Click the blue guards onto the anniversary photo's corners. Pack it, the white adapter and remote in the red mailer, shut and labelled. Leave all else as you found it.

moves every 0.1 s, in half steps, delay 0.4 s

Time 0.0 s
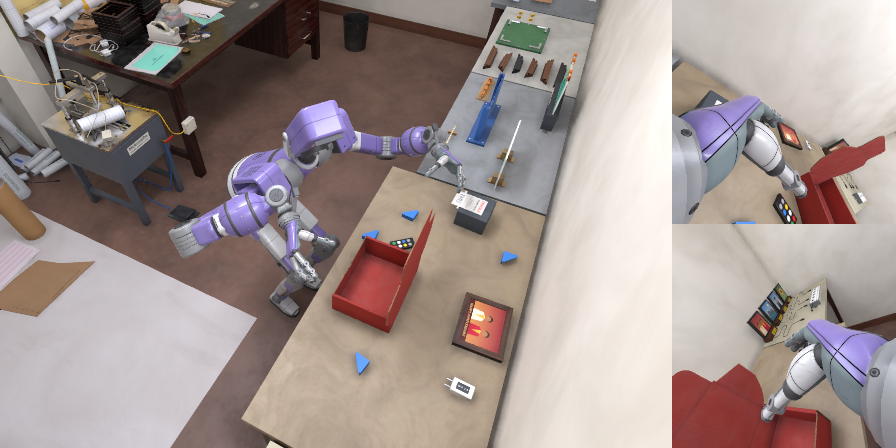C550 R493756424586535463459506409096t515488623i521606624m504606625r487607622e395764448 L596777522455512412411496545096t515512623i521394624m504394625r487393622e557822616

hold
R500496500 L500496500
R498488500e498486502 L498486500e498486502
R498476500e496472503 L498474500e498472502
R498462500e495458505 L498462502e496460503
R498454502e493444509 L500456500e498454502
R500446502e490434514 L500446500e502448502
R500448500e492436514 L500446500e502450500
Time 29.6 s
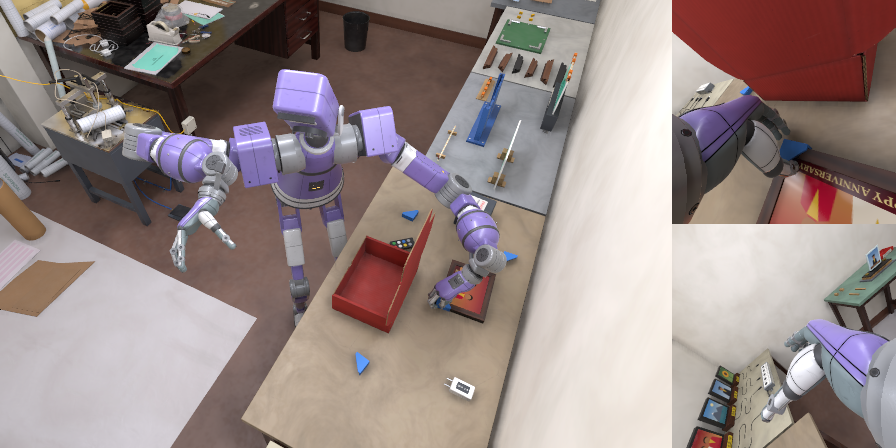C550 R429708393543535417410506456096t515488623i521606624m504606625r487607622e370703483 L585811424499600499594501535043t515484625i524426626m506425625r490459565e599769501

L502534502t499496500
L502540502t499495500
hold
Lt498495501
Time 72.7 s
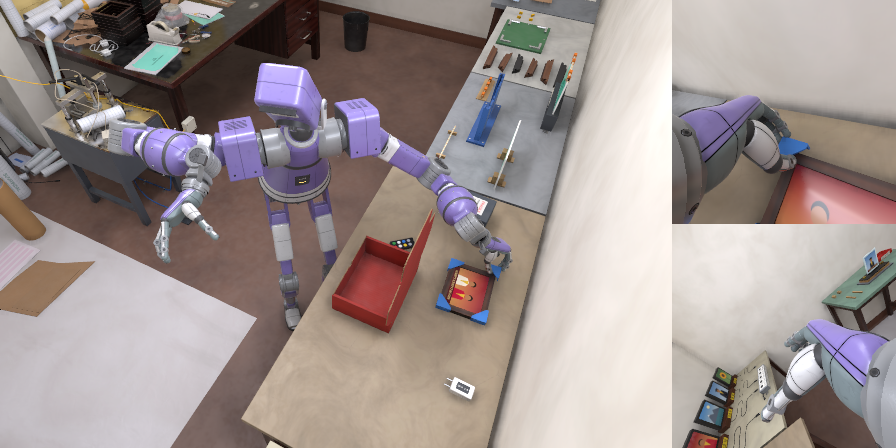C550 R418708399544535417411506455096t515488623i521606624m504606625r487607622e358703489 L634811451512596476405504468028t515475624i524431625m506432625r490457556e587776527

Lt501498500i500501500m500501500
L498502498t500501500i500499500m500499500
Lt500501500i500499500
Lt500502500i500498500m500498500
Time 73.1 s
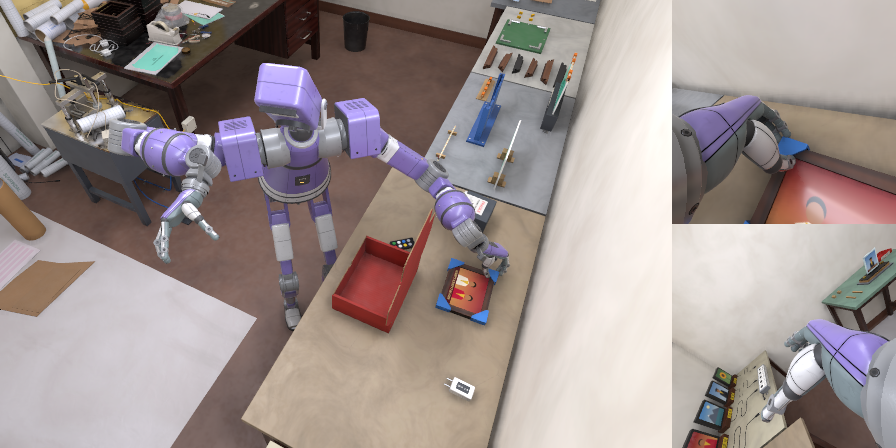C550 R418708399544535417411506455096t515488623i521606624m504606625r487607622e358703489 L634814451512596476405504468028t514475624i524431625m506432625r490457556e586777527

Lt500503500i500498500m500498500
Lt500506500i500495500m500494500r500501502
Lt501507500r500501505
Lt501507500i500498500m500497499r500501505
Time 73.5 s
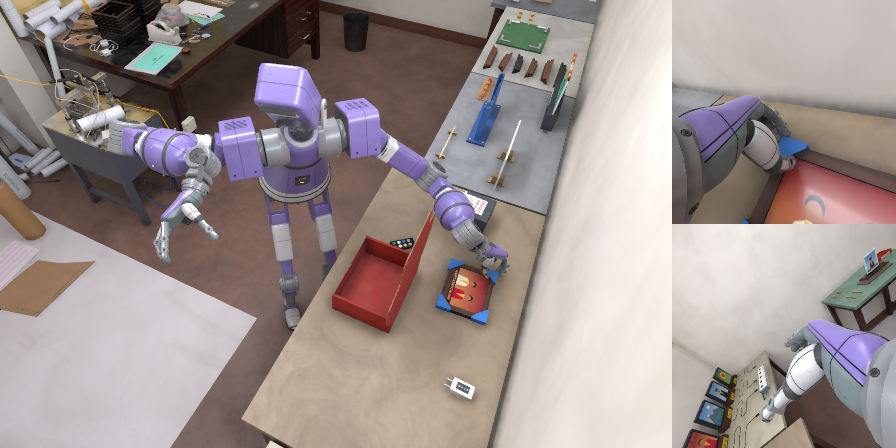C550 R418708399544535417411506455096t515488623i521606624m504606625r487607622e358703489 L634814451512596476405504468031t514476624i524429625m506430626r490457556e586777527

Lt501506500r500501506
L500498500r500501505
L504484501504500501500r500501504
L510470500509500505500t500501501
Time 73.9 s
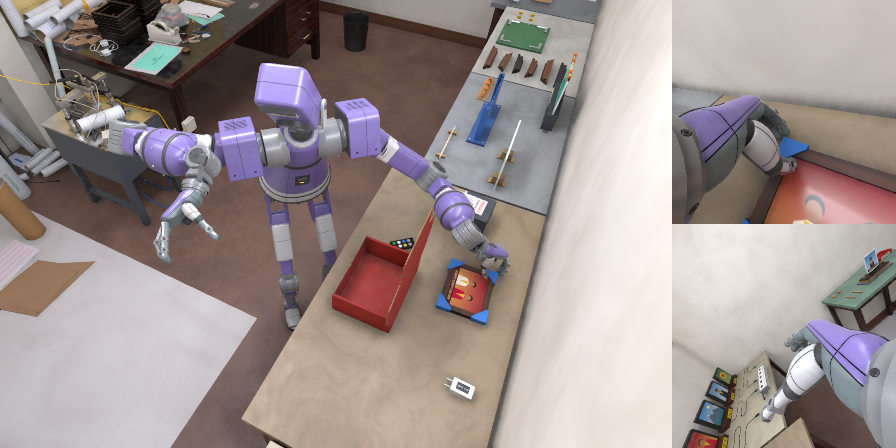C550 R418708399544535417411506455096t515488623i521606624m504606625r487607622e358703489 L633814451512596476405503468042t515482624i524425625m506425625r490458561e586777527

L525474502522498512500t500498500
L535492504533498517500t500497500r500500501
L531508503533500515500
L518520501522502510500
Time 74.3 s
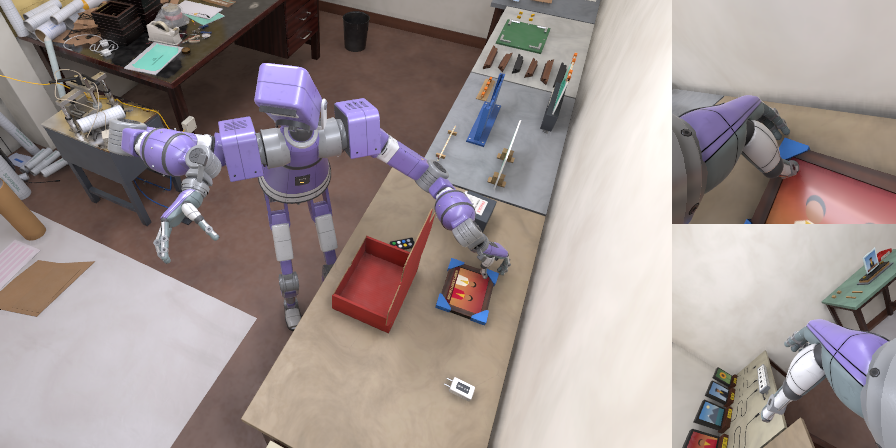C550 R418708399544535417411506455096t515488623i521606624m504606625r487607622e358703489 L635811451509598480405503468045t515485624i524425625m506425625r490460565e586776526

L508526501
L502528500502500502500
L496534501
L496540501t500498501
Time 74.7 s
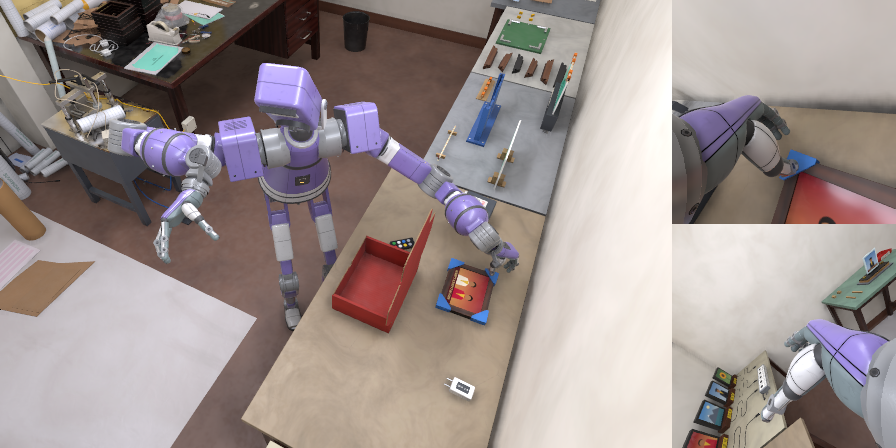C550 R419708399544535417411506455096t515488623i521606624m504606625r487607622e358703489 L639812452500600499405500468042t515482624i524425625m506425625r490460566e587772514

L498542500
Lt501499501
hold
hold
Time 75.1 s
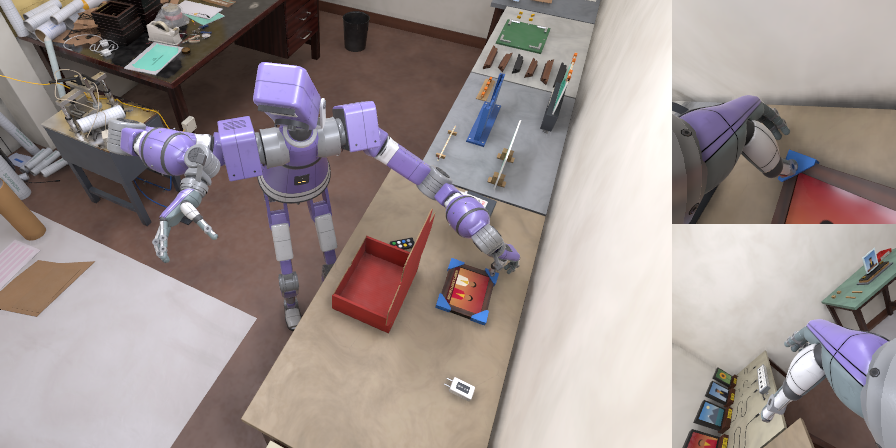C550 R418708400545535417411507455096t515488623i521606624m504606625r487607622e358703489 L640813452499600498405498468042t514482623i524425625m506425625r490460566e586772513

L498542502t502499502
L498544502
hold
Lt503500502
hold
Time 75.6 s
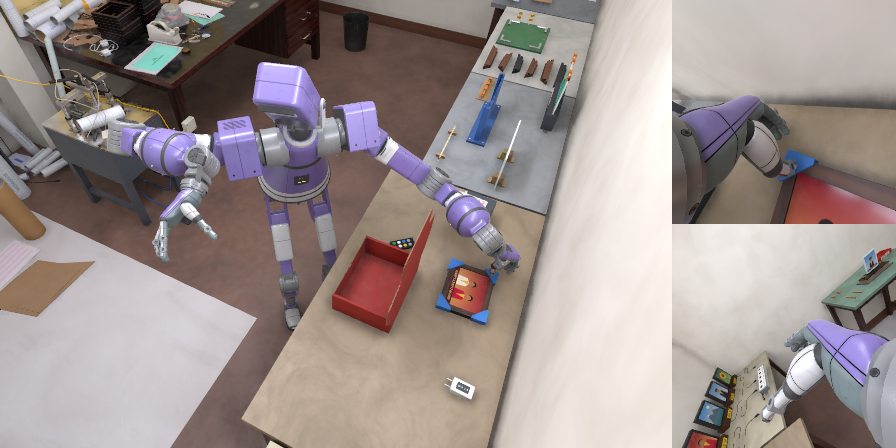C550 R418708400545535417411507455096t515488623i521606624m504606625r487607622e358703489 L640813452498600497405497468041t514481624i524425625m506425625r490460566e586772513

hold
L496548503
L496550501t503499500
hold
L496550501t503499500
Lt504499501
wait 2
L498550500
L498552500
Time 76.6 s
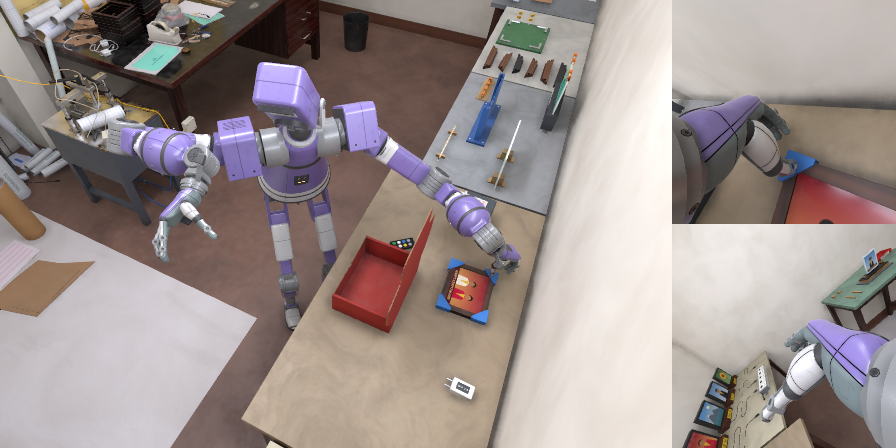C550 R417708400545535417411507455096t515488623i521606624m504606625r487607622e358703489 L640813452497600497405496468042t514482624i524425625m506425625r490460566e586772514

hold
L496554503t505499501
Lt505499502
hold
L496550501
L496536501t505499501
L498518500
L500494500
L502470500e508486501
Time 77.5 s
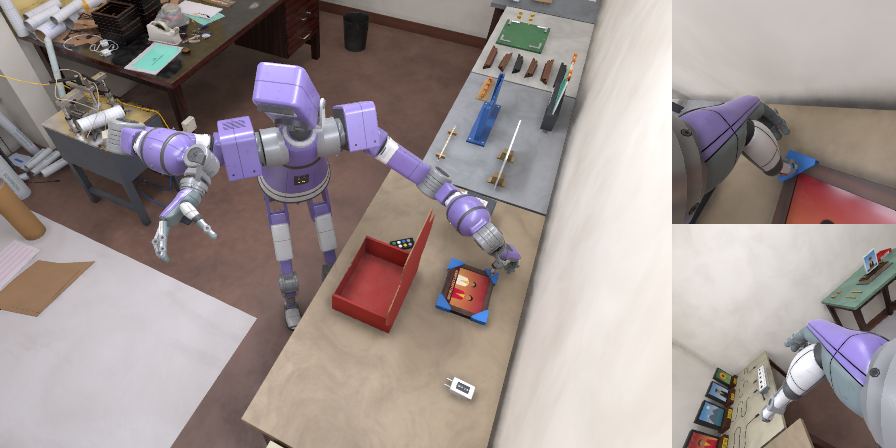C550 R417708400545535417411507455096t515488623i521606624m504606625r487607622e358703489 L640813452497600497405496468041t515482625i524425625m506425625r490460566e587772514

L502456500t501500500e510480500
L500460502t497500499
L500478502t496500499
hold
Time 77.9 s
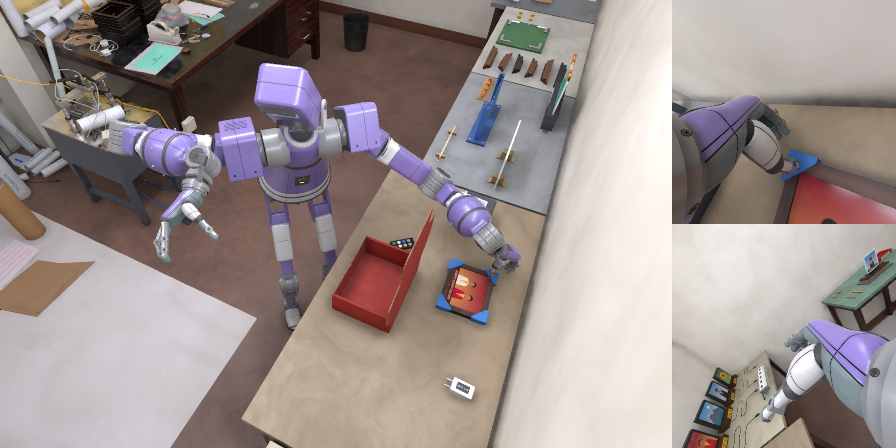C550 R419708399544535417411506455096t515488623i521606624m504606625r487607622e358703489 L640810452498600500405498468041t519481625i524425625m506425625r490460566e587771514

Lt498501500
hold
hold
hold
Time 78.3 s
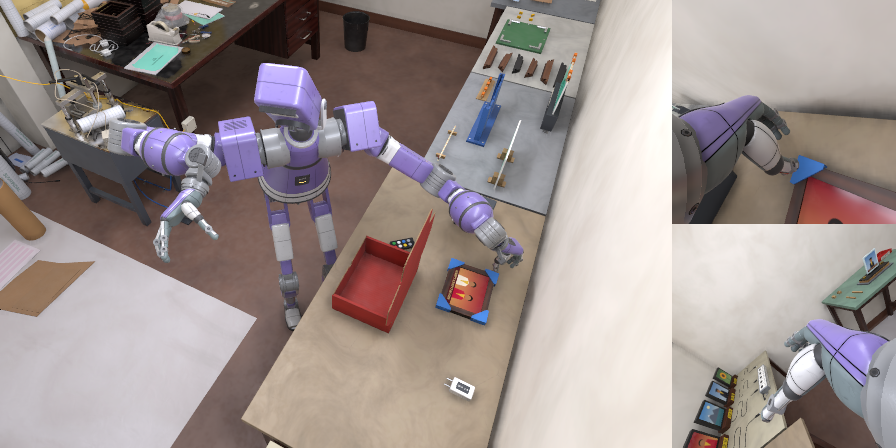C550 R418708399544535417411506455096t515488623i521606624m504606625r487607622e358703489 L640805452499600500405499468041t516481625i524425625m506425625r490460566e588769514

L500504500
hold
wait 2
L502524500
L506542499500500498500
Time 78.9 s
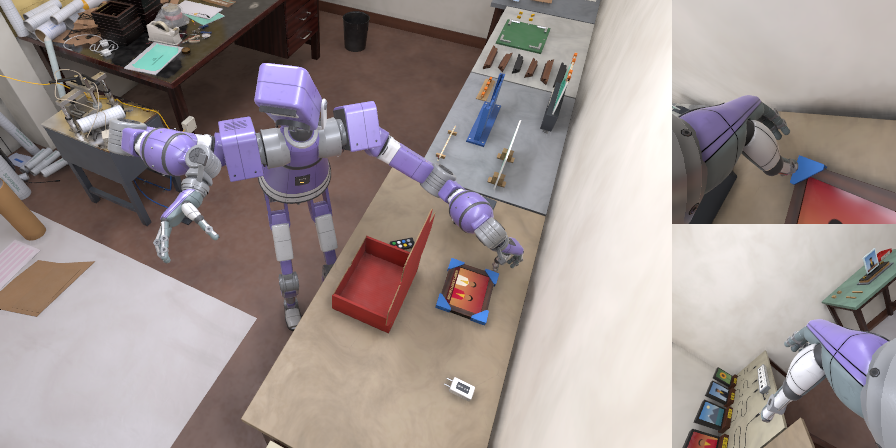C550 R418708399544535417411506455096t515488623i521606624m504606625r487607622e358703489 L640805452500600500405500468042t515482625i524425625m506425625r490460566e588769514

L504546499
L502534500
L496518499
L492512499
L491518497
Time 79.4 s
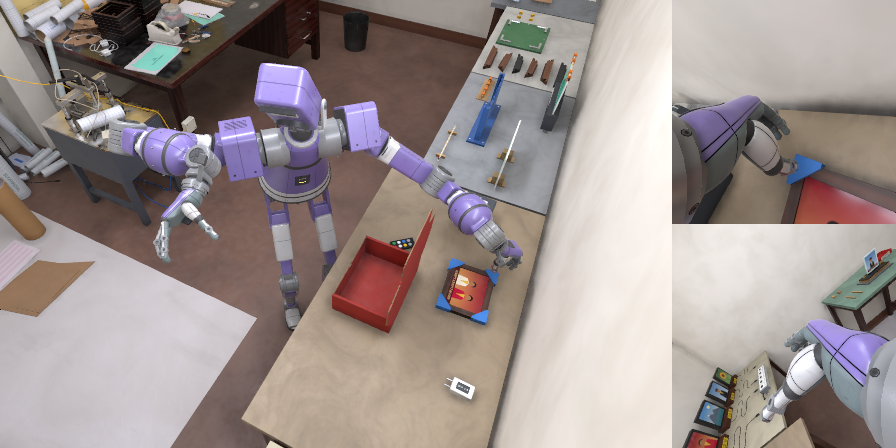C550 R418708399544535417411506455096t515488623i521606624m504606625r487607622e358703489 L641810452500600500405500468042t515482625i524425625m506425625r490460566e587771514

L494524499t500502500
L494534499
L496542501
L496544501t501505501
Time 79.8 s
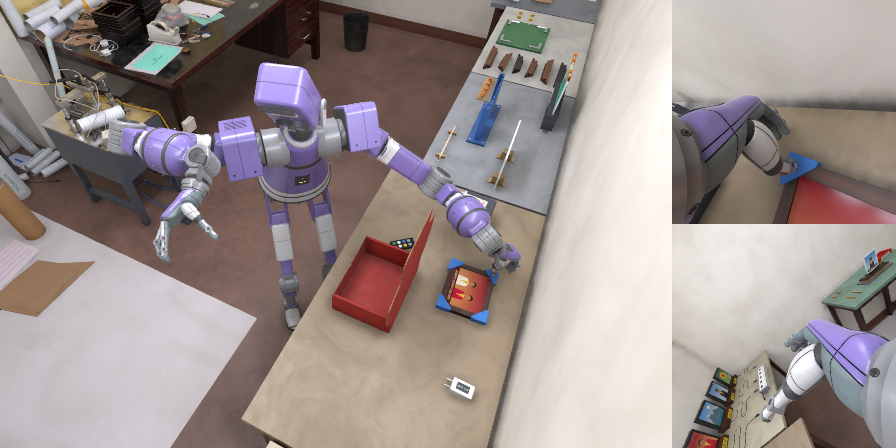C550 R418708399544535417411506455096t515488623i521606624m504606625r487607622e358703489 L640812452500600499405500468039t515480624i524425625m506425625r490460566e587772514

Lt502506502
Lt502507502
Lt502508503
hold
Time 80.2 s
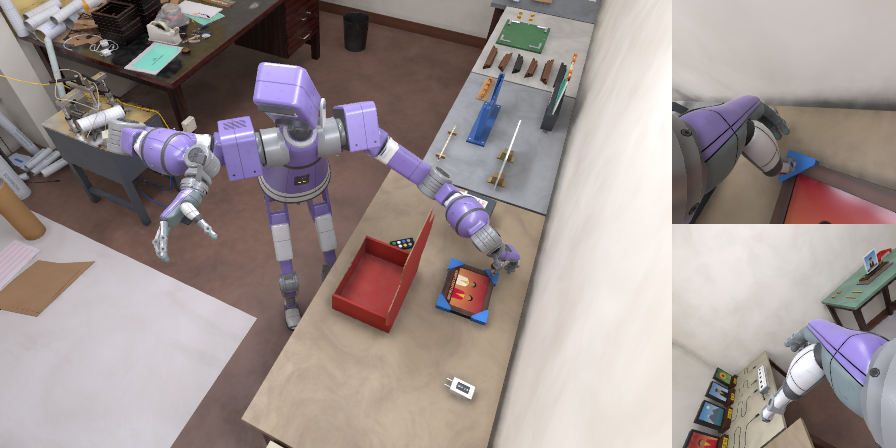C550 R418708400545535417411507455096t515488623i521606624m504606625r487607622e358703489 L640813452500600498405499468038t514478623i524425625m506425625r490460566e586772514

L498544500t502509503
L496546501t503510502
L496548501t503510502
Lt503510502
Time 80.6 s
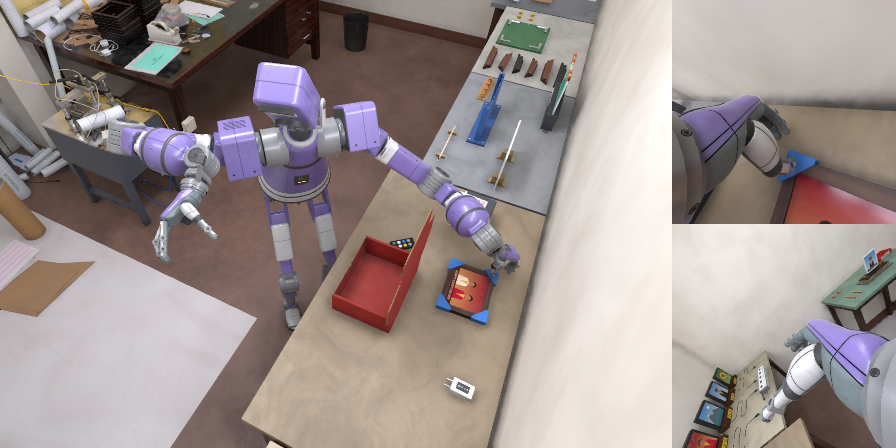C550 R418708400545535417411507455096t515488623i521606624m504606625r487607622e358703489 L640813452499600497405498468038t514478623i524425625m506425625r490460566e587772514

Lt503511502
hold
hold
L494550499t504511502
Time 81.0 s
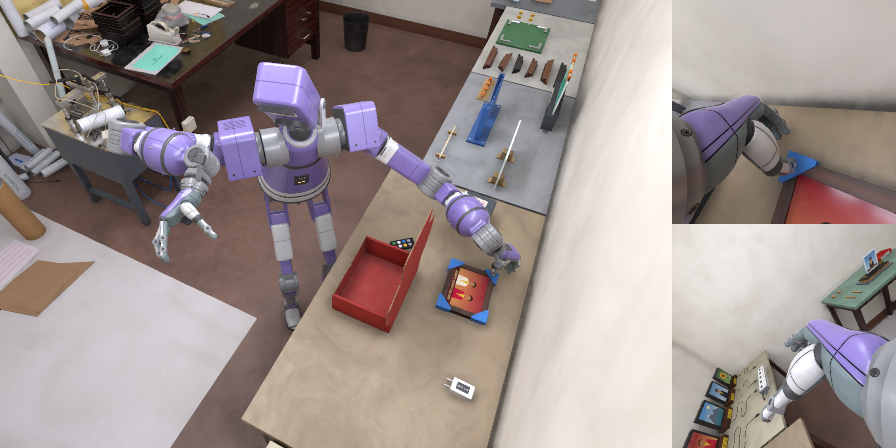C550 R418708400545535417411507455096t515488623i521606624m504606625r487607622e358703489 L640813452499600497405498468039t514479624i524425625m506425625r490460566e587772514

Lt504512502
hold
Lt504512502
Lt504513502
hold
hold
L491554497
hold
Lt505512502
Lt505513502
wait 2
L494538499
L494518499
L495494497
L495472497
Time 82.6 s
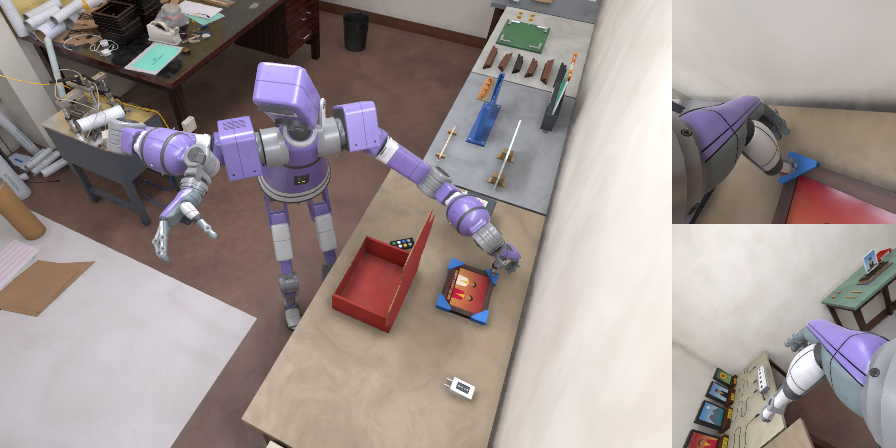C550 R418708400545535417411507455096t515488623i521606624m504606625r487607622e358703489 L640813452499600496405498468040t515480624i524425625m506425625r490460566e587772514

L500458500t500503500
L500460502t497492499
L500478500t496490498
hold
